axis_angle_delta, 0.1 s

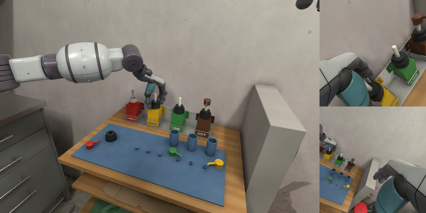R 520 -330 509, 0 0 -100, 100 0 0, 119, tips 21 -14 152, 30 130 154, 6 130 155. L 921 87 119, -1 0 -100, -96 27 1, 56, tips 21 -20 153, 30 -96 155, 6 -96 154. Camera 255 -270 472, 80 40 -44, 46 -89 2

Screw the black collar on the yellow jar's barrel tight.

right position: 0.0 -0.1 0.0; thumb: 0.0 0.0 0.0; index: 0.0 0.0 0.0
left position: 0.0 -0.1 -0.1; rotation: 0.02 -0.02 1.00 22.7; gripper: 5.6; thumb: 0.0 0.0 0.0; index: 0.0 0.0 0.0; middle: 0.0 0.0 0.0
